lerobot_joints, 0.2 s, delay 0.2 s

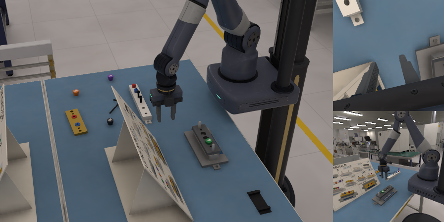R joints -23 40 104 0 36 -67, 412 154 881, 0 0 -100, -100 0 0, 42. Torso joints 543. Base. Camera 830 1493 1910, -24 -78 -58, -96 29 1
{"j1.pos": -23.4, "j2.pos": 40.3, "j3.pos": 104.0, "j4.pos": 0.3, "j5.pos": 35.8, "j6.pos": -66.8, "grip.pos": 38, "t1.pos": 542.8, "forward.pos": 0.0, "left.pos": 0.0, "turn_left.pos": 0.0}

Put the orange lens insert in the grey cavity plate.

{"j1.pos": -10.6, "j2.pos": 44.1, "j3.pos": 96.7, "j4.pos": -0.5, "j5.pos": 39.2, "j6.pos": -79.3, "grip.pos": 38, "t1.pos": 542.8, "forward.pos": 0.0, "left.pos": -0.1, "turn_left.pos": 0.0}
